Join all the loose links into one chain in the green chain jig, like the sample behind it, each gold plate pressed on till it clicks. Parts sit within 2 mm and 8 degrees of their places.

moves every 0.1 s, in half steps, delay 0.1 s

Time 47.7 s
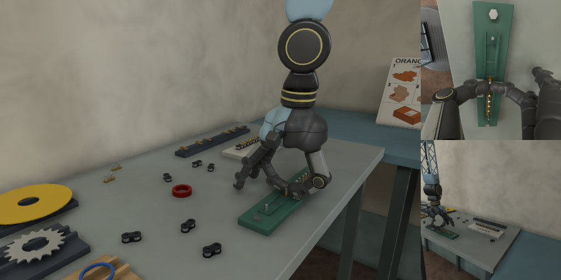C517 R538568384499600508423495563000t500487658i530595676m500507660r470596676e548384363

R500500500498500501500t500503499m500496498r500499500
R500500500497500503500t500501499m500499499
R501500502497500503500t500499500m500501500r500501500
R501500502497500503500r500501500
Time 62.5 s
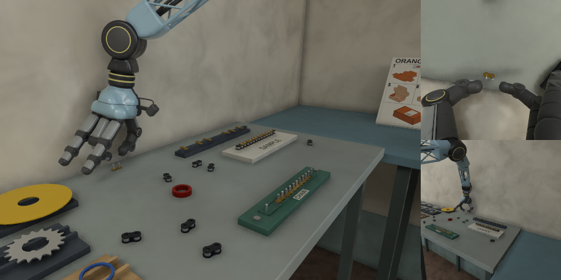C517 R441566424484599497461491408032t500472658i530622659m500526660r470625657e550437413

R500528500t500505500m500495500
R500520500m500495500
Rt500504500i500503497m500495500
Rt500503500m500495500
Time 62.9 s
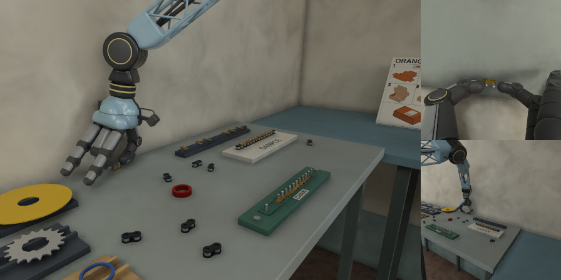C517 R441571424484599497461491408024t500475658i530621660m500522660r470625657e549440413

Rt500503500m500495500
Rt500503500m500495500
Rt500504500m500495500
Rt500504500m500495500
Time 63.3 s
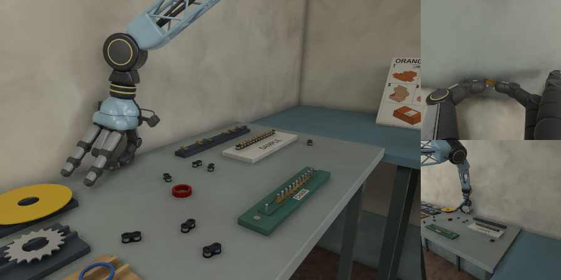C517 R441571424484599497461491408014t500479658i530621661m500516660r470625657e548440413

Rt500504500m500495500
Rt500504500m500495500
Rt500505500m500495500
Rt500505499m500495499
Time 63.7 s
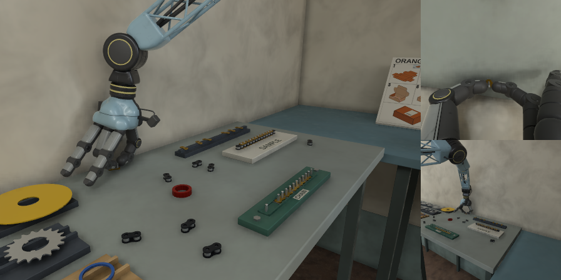C517 R441571424484599497461491408004t500483659i530621661m500510660r470625657e548440413

Rt500505499
Rt500501498
Rt500502498i500501499m500495497r500497503
Ri500496503m500494496r500492507
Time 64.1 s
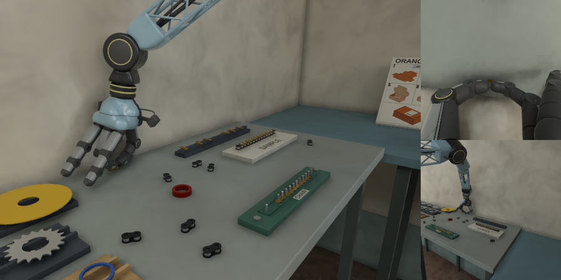C517 R441571424484599497461491408001t500485658i530620661m500509660r470624657e548440413

R500498500t500504498i500493506m500493497r500491508
R503484500i500492506m500494497r500491507e507492502
R508468501i500495504r500491507e515480503
R531462503i500496503r500492505e531464506
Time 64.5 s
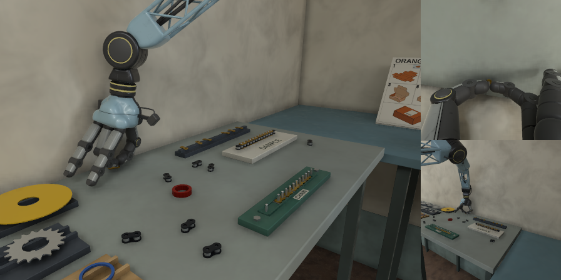C517 R442568425484599498461491408000t500485658i530611668m500508660r470614666e550438414

R551470502i500497502r500493505e540458508
R555492504e539470512
R544514503r500495503e525490511
R525528502i500499501r500499501e509506508
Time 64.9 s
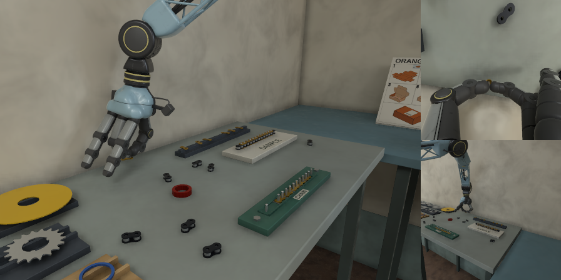C517 R451566425483599498461491408000t500485658i530608670m500508660r470607671e557432416

R510528500e499514506
R502520499r500499500e495512504
R502516499t500503499i500499500m500496498r500499500e494510502
R500508500t500501499i500502499m500498499e497504500
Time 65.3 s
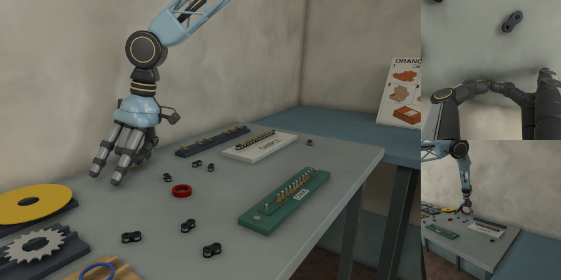C517 R453570425484599497461491408000t500485658i530606672m500508660r470604672e557434417

R500504500t500499500m500501500e497504500
Rr500501500e500502500
Rt500499500m500501500
Rt500499500m500501500
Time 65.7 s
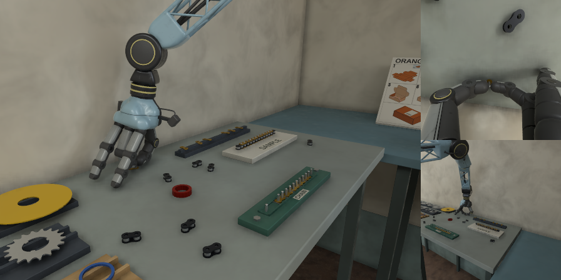C517 R453571425484599497461491408003t500484658i530606671m500510660r470607671e557435417

Rt500496500m500503500
Rt500492500i500507495m500509500r500506496
Rt500490500i500506496m500512500r500508494
Rt500489501i500513490m500513500
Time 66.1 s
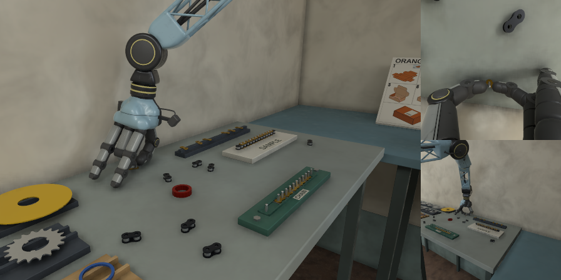C517 R453571425484599497461491408016t500478658i530609669m500517660r470610669e557434417

Rt500492500i500509493m500510500r500511491
Rt500496500r500512491
Rt500500499i500505496r500512490
Rr500506495
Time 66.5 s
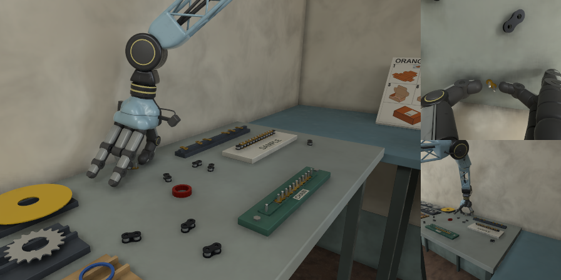C517 R453571425484599497461491408032t500471658i530615665m500526660r470619662e557434417

Rt500501500i500505496r500505495
Ri500505496
R500490500i500505496r500503497
R500476500i500505496
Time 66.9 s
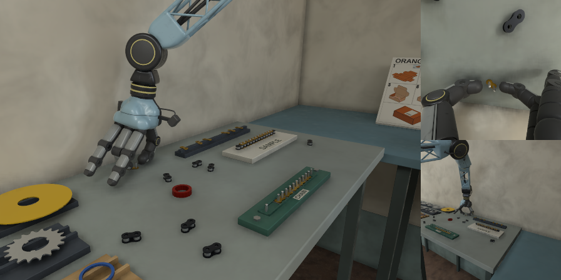C517 R453570425484599497461491408032t500472658i530620661m500527660r470624658e557434417

R500458500500502497500i500505496
R498444501496506493500
R493450504494510487500t500503500m500496500
R491478508490514482500t500505500m500495500
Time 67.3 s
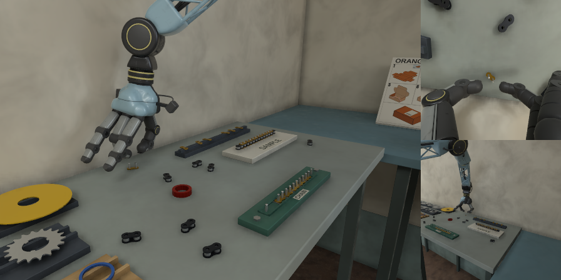C517 R452561426488599496457491410031t500472658i530623659m500526660r470624657e557430415

R492506506492514484500m500495500
R497518505494508489500t500504500m500495500
R500514500t500503500m500496500
Rt500503500
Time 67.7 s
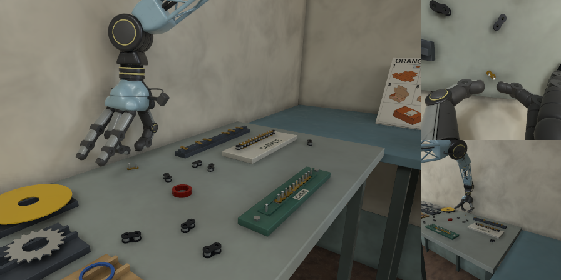C517 R452563426496600492451491414020t500477658i530623659m500520660r470624657e552435414

Rt500499499m500498499
Rt500501499i500499501m500495498r500496503
Rt500501500i500502498m500499500r500501500
R500492500500496500500t500501499i500501499m500498499r500500501
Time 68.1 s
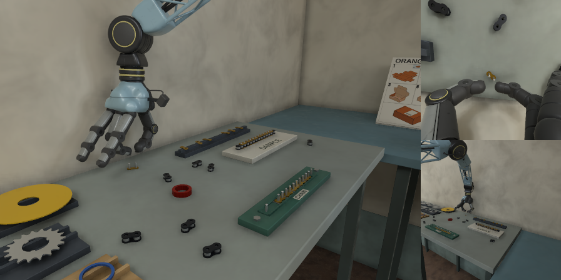C517 R451563426496600492451491413015t500478658i530622659m500516659r470622658e552435414

R502478499500486500500t500501500i500503497m500502501r500502498
R500474497500466500500t500501500
R500484497500440500500r500501499e509518514
R499498496500424500500r500503497e507532518
